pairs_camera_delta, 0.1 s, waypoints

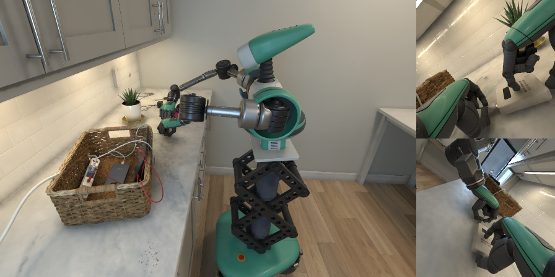R -226 -82 1335, -11 98 16, -19 14 -97, 24, tips 15 19 124, 15 74 125, 6 43 74, -10 40 66, -22 39 59. L -241 -16 1246, -42 78 46, 90 31 29, 0, tips 14 -38 107, 19 -51 108, 6 -44 66, -10 -42 59, -21 -41 54. Base. Camera 1494, 1 -88 -47

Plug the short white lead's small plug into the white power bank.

R: position x=+0 y=+9 z=+6 rotation rx=+1.2 ry=+0.3 rz=-0.6 grip=-3 thumb thumb_x=+0 thumb_y=+0 thumb_z=+0 index index_x=+1 index_y=-5 index_z=+0 middle middle_x=+0 middle_y=+0 middle_z=+0 ring ring_x=+0 ring_y=+1 ring_z=+0 little little_x=+0 little_y=+0 little_z=+0 | L: position x=-1 y=+1 z=+2 rotation rx=+0.6 ry=-0.7 rz=-0.3 thumb thumb_x=+4 thumb_y=-6 thumb_z=-3 index index_x=+1 index_y=+6 index_z=-4 middle middle_x=+0 middle_y=+0 middle_z=+2 ring ring_x=+0 ring_y=+1 ring_z=+2 little little_x=+1 little_y=+0 little_z=+2 | base forward=+0 left=+0 turn_left=+0.0
